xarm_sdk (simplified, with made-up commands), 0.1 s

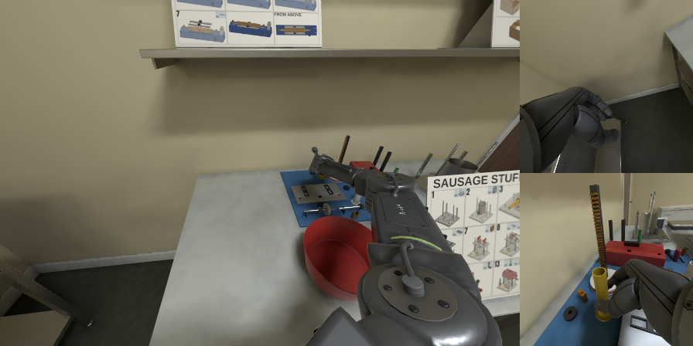R 516 -746 93, 61 -37 -71, -52 -86 0, 7, tips 13 26 104, 13 53 105, 5 38 53, -9 36 47, -18 35 43. L 491 268 309, 0 0 -100, -100 0 0, 24, tips 13 -21 104, 18 -57 105, 3 -58 105, -10 -58 102, -23 -60 92. Base. Head -37 35. Camera 124 -54 583, 65 -49 -58, -60 -80 0
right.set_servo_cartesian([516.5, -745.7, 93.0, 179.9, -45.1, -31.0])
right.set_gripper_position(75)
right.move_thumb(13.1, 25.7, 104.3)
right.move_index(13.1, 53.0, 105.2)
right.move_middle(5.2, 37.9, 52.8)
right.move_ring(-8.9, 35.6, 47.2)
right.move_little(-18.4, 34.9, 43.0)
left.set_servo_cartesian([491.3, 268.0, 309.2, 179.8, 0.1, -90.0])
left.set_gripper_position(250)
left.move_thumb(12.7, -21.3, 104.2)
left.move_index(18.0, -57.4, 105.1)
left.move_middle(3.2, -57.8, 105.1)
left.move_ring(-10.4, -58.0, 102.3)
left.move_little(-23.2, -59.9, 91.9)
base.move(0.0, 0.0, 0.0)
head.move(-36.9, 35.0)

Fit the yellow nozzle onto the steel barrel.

right.set_servo_cartesian([516.9, -742.1, 95.5, 179.4, -44.0, -29.6])
right.set_gripper_position(0)
right.move_thumb(14.6, 38.6, 100.3)
right.move_index(14.7, 41.6, 101.5)
right.move_middle(5.2, 38.0, 52.7)
right.move_ring(-9.1, 35.8, 47.2)
right.move_little(-18.0, 34.9, 42.9)
left.set_servo_cartesian([491.2, 268.2, 309.3, 179.8, 0.0, -90.0])
left.move_index(18.0, -57.9, 105.2)
left.move_middle(3.2, -57.3, 105.2)
left.move_ring(-10.4, -58.1, 102.4)
left.move_little(-23.1, -60.1, 91.9)
base.move(0.0, 0.1, 0.0)
